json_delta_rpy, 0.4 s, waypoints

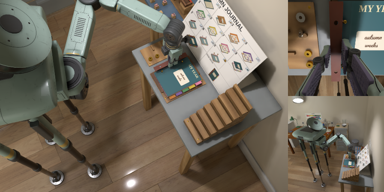R 660 110 849, 0 0 -100, 25 -97 0, 21. Base. Camera 425 -567 2198, 5 37 -93, 98 -22 -3

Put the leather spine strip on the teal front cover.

{"arm": {"position": {"x": 1.4, "y": -7.7, "z": -3.2}, "rotation": {"roll": -0.1, "pitch": -0.1, "yaw": 0.0}, "grip": 0.00}, "base": {"forward": 0.1, "left": 0.0, "turn_left": 0.0}}
